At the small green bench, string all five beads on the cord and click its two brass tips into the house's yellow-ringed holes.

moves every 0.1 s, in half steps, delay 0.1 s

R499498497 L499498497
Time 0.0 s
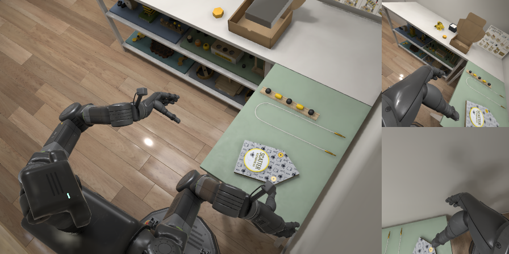C562 R525746304547573549544528415096t515488623i521606624m504606625r487607622l472604602e456768329 L444749396577563491511472405096t515512623i521394624m504394625r487393622l472396602e347753397

R499504497e511514490 L499504497e506516494
R500516500e527538474 L500516500e516548484
R502532501e529556478 L500534500e526582476
R503548502499500502500e518558492 L501548498e531600472
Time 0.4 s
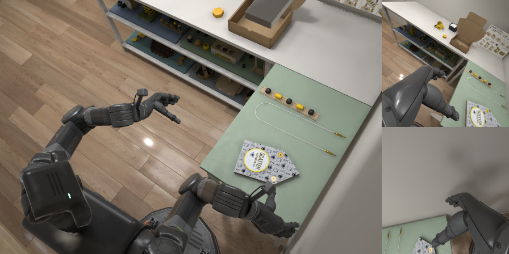C562 R525748304547574549544528415096t515488623i521606624m504606625r487607622l472604602e458771327 L444751396577563490511472405096t515512623i521394624m504394625r487393622l472396602e348756396

R503560502e499558502 L501558498e530606469
R502564504496500502500e495558501 L500558500e528596472
R502560504e499558502 L498550499e527586478
R503556506496500502500e502558504 L498544499500500500500e528578484
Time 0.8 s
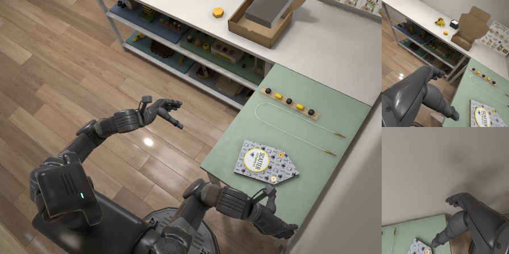C562 R526761305546575547544527414096t515488623i521606624m504606625r487607622l472604602e459786325 L444764396577564490511472405096t515512623i521394624m504394625r487393622l472396602e354780390

R504556505496500502500e502556504 L500544500e531576483
R503560506496500502500e499558502 L500546500e530578481
R503560506496500502500e501558503 L499544497e534578478
R501556505496500502500e507556504 L499536497e544578477
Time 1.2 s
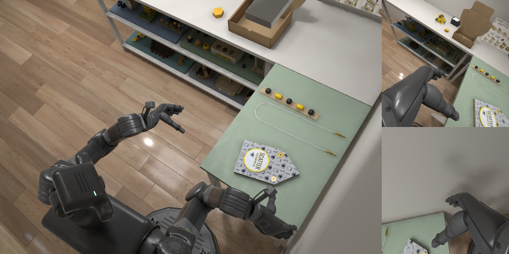C562 R527771306545577546543526414096t515488623i521606624m504606625r487607622l472604602e460794326 L444772397577564490511472405096t515512623i521394624m504394625r487393622l472396602e359791387

R502538504e520544509 L499522497e553568478
R500516500e517522507 L499508497e544544477
Re507506504 Le526520483
R499498497500500500500
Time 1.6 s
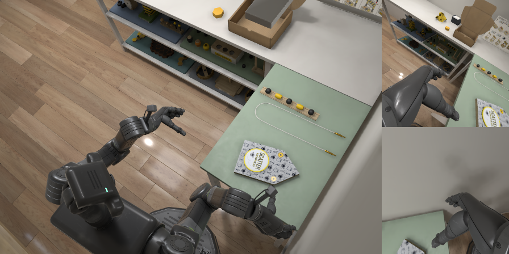C562 R527778307544578545543525413096t515488623i521606624m504606625r487607622l472604602e462803327 L445776396577564490511472405096t515512623i521394624m504394625r487393622l472396602e367804383

hold
R498500499
hold
Rm500498500
Ri498500500m500481499r500489501l500498501
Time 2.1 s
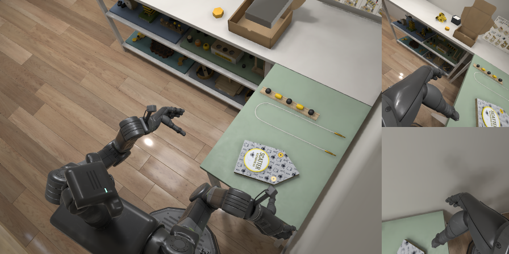C562 R527778307544578544543525413096t515488623i521606624m504606625r487607622l472604602e462802327 L444776396577564490511472405096t515512623i521394624m504394625r487393622l472396602e368804382

Ri496500500m500456485r500458494l502476507 L498498499
Ri495500500m502445462r502437467l506446496
Rm502458456r503449447l507439468
Ri498500500m502482469r502476456l505461455
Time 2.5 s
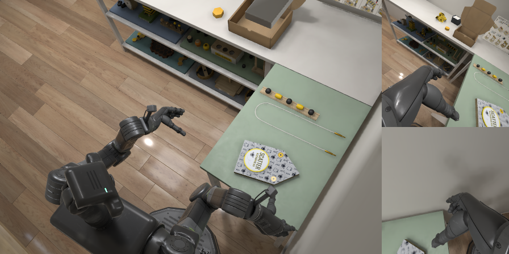C562 R527778307544578544543525413076t515488623i517605624m505553600r488551603l476563606e462802327 L444776396577564490511472405096t515512623i521394624m504394625r487393622l472396602e368804382

Rr501496479l501489465
Rm500499494l500501483
Rm500500495r500500498
Rr500501496l501500497 Lm500502500
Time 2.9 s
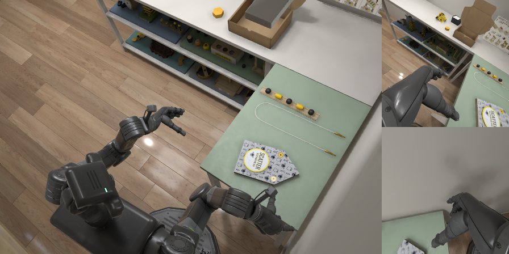C562 R527778307544578544543525413071t515488623i516605624m506543577r490539570l478539562e462802327 L444776396577564490511472405096t515512623i521394624m504394625r487393622l472396602e368804382

Li498500500m500519499r500511501l500502501
Rr500500498 Li496500500m500544485r500542494l502524507
Rr500500499 Li495500500m502555462r502564467l506554496
Lm502541456r503551448l507561468
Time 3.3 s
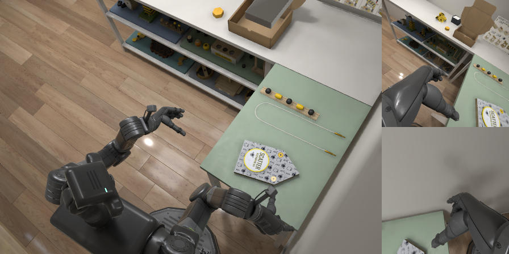C562 R527778307544578544543525413072t515488623i516605624m506544574r490540567l479539560e462802327 L444776396577564490511472405092t515512623i519394624m504416623r487409622l472402605e368804382

Li498500500m502518469l504538454
Lr501504479l502512463
Lm500501493l500500483
Lr500500495l501499494
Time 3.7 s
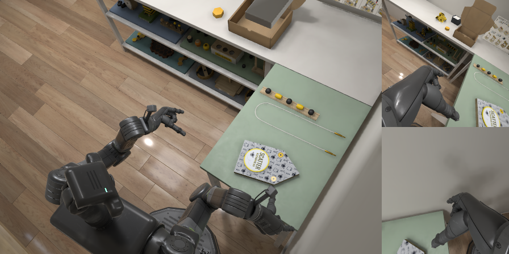C562 R527778307544578544543525413072t515488623i516605624m506544574r490540566l479539560e462803327 L444776396577564490511472405072t515512623i516395624m506456579r490461571l479461563e368804382

L499498497
L503500495503506502500r500500498
L508500491508514507500r500499499
L515504486513526513500
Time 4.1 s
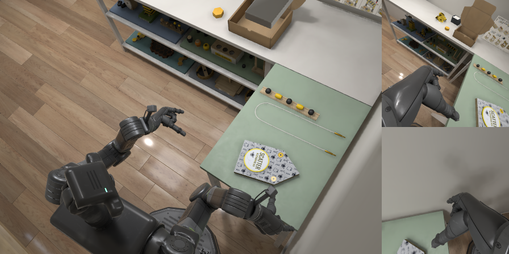C562 R527778307544578544543525413072t515488623i516605624m506544574r490540566l479539560e462803327 L445776396576564490510472404072t515512623i516395624m506456575r490460567l479461559e368804382

L519506479517536519500
L522512474521546524500e492474530
L524514470524554526500e488466537
L523522469527562530500e486462540
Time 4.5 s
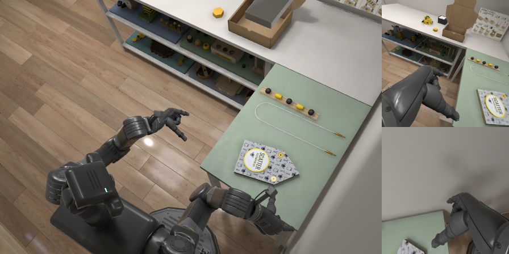C562 R527778307544578544543525413072t515488623i516605624m506544574r490540566l479539560e462803327 L448778392565574481492483402072t515512623i516395624m506456575r490460566l479460559e368801385

L518528469529570533500e487458541
L511534469529576538500e484452544
L504536474529580538500e481444544
L493536480527582537500e479440543
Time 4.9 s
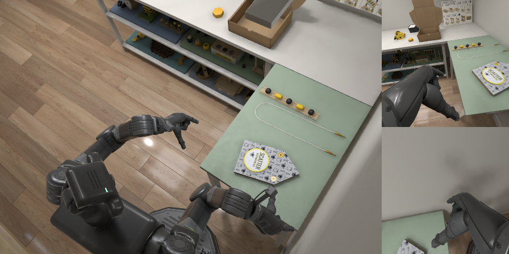C562 R527778307544578544543525413072t515488623i516605624m506544574r490540566l479539560e462803327 L451784386536590474451494413072t515512623i516394624m506457575r490460566l479460559e365793393

L485538486523582537500e475436543
L477538496519582534500e473432542
L471534506515582530500e468430539
L465528516510580527500e465428535
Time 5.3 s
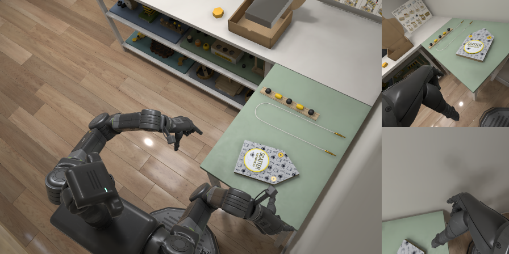C562 R527778307544578544543525413072t515488623i516605624m506544574r490540566l479539560e462803327 L447793384495598481412487455072t515512623i516394624m506457575r490460566l479460559e359777404

L461520526507574520500e464426530
L460512532503568515500e461426526
L461506539498562508500e459428522
L465498544495554501500e459432518
